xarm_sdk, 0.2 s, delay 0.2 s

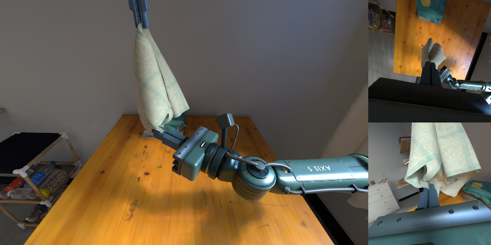R 406 55 1021, 52 85 10, 85 -53 0, 2. L 475 81 1240, 19 0 -98, -7 -100 -1, 2. Base. Head 0 32. Camera 119 0 1230, 85 0 -53, 0 -100 0
right.set_servo_cartesian([405.8, 54.8, 1020.8, -2.4, -84.4, -119.4])
right.set_gripper_position(14)
left.set_servo_cartesian([475.0, 81.1, 1240.3, -179.3, -11.0, -4.4])
left.set_gripper_position(14)
base.move(0.0, 0.0, 0.0)
head.move(-0.1, 32.1)

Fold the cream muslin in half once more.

right.set_servo_cartesian([404.5, 52.6, 1021.7, -1.3, -84.6, -120.6])
right.set_gripper_position(21)
left.set_servo_cartesian([474.9, 81.2, 1240.4, -179.3, -11.0, -4.4])
left.set_gripper_position(27)
base.move(-0.1, 0.2, 0.0)
head.move(-0.1, 32.2)
